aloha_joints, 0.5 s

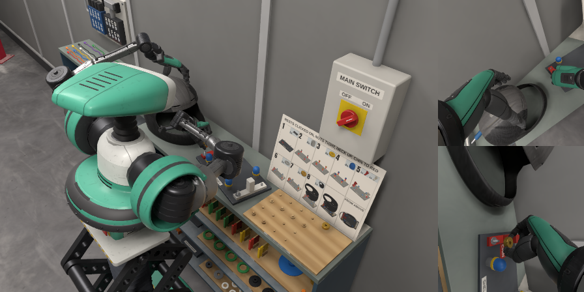R joints 82 -14 -95 72 32 -78 47, 482 211 86, 26 -34 -90, 78 63 -1, 11, tips 15 29 124, 15 65 125, 7 45 63, -10 42 56, -22 42 51. L joints 93 91 -65 115 89 -73 15, 464 379 311, -1 1 -100, -99 16 1, 96, tips 15 12 123, 21 -106 124, 4 -106 125, -13 -107 122, -28 -104 102. Torso joints 234. Base. Camera -300 -809 1095, 50 60 -62, 76 -65 0
[1.617, 1.592, -1.131, 2.003, 1.550, -1.271, 0.270, 1.00, 0.015, 0.012, 0.123, 0.021, -0.106, 0.124, 0.004, -0.106, 0.125, -0.013, -0.107, 0.122, -0.028, -0.104, 0.102, 1.427, -0.239, -1.664, 1.260, 0.559, -1.355, 0.820, 0.12, 0.015, 0.029, 0.124, 0.015, 0.065, 0.125, 0.007, 0.045, 0.063, -0.010, 0.042, 0.056, -0.022, 0.042, 0.051, 0.234, 0.000, 0.000, 0.000]

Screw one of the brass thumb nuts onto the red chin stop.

[1.617, 1.592, -1.131, 2.003, 1.551, -1.271, 0.270, 1.00, 0.015, 0.012, 0.123, 0.021, -0.106, 0.124, 0.004, -0.106, 0.125, -0.013, -0.107, 0.122, -0.028, -0.104, 0.102, 1.391, -0.255, -1.658, 1.233, 0.513, -1.349, 0.809, 0.00, 0.016, 0.043, 0.120, 0.017, 0.051, 0.121, 0.007, 0.045, 0.063, -0.010, 0.041, 0.057, -0.022, 0.042, 0.051, 0.233, 0.000, 0.000, 0.000]
